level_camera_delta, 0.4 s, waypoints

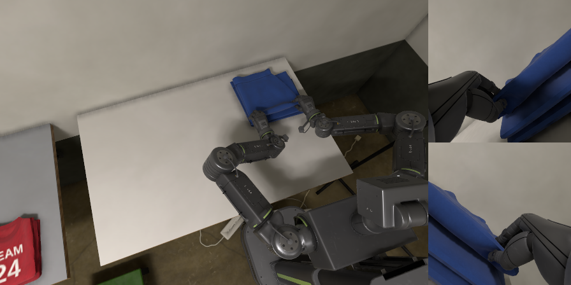R 389 1017 652, -24 76 61, -27 -66 70, 2, tips 14 27 104, 18 42 105, 3 40 107, -11 40 103, -23 40 92. L 205 1023 572, -21 77 60, 24 64 -73, 0, tips 17 -44 99, 18 -56 107, 3 -50 106, -11 -44 103, -23 -45 92. Base. Camera 1080, 1 92 40, 100 -1 0

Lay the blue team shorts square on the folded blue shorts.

R500503492499499499498t506544472i495472483m503485491r500499499l500500500 L501503490498501499500t501475481i499531486m502514493r500500500l500500500 B500500500
